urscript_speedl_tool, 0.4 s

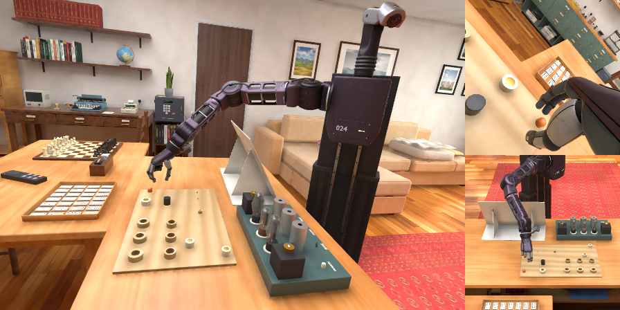R -246 382 904, 1 100 2, -93 1 -36, 33, tips 13 17 104, 20 62 105, 5 62 105, -8 34 56, -18 33 50. Base. Camera 1259, 2 28 96, 100 -8 0

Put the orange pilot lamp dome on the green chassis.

speedl(in_tool([-0.059, 0.063, 0.033, 0.00, 0.06, 0.65]), a=5)
rq_move(153)
set_thumb([0.000, 0.000, 0.000])
set_index([0.000, 0.000, 0.000])
set_middle([0.000, 0.000, 0.000])
set_ring([0.000, 0.000, 0.000])
set_little([0.000, 0.000, 0.000])
set_base([0.000, 0.000, 0.000])
